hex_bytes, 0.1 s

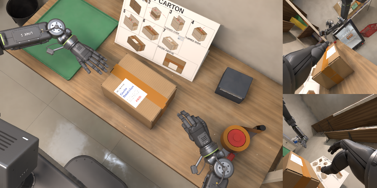R 145 951 269, -47 48 74, -26 -87 41, 50, tips 12 8 105, 19 71 105, 5 71 105, -9 34 55, -18 33 50. L -204 1024 511, 32 91 -25, -74 41 53, 24, tips 46 -87 62, 23 -120 82, 3 -128 87, -15 -121 82, -33 -102 74. Base. Camera 1182, 0 93 36, 100 0 0

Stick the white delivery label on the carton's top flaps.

80080080080080080061680080080080080080080080080080080080080080080080082D7C1800800800B0F800800800800800800800800800800800800800800800800800800
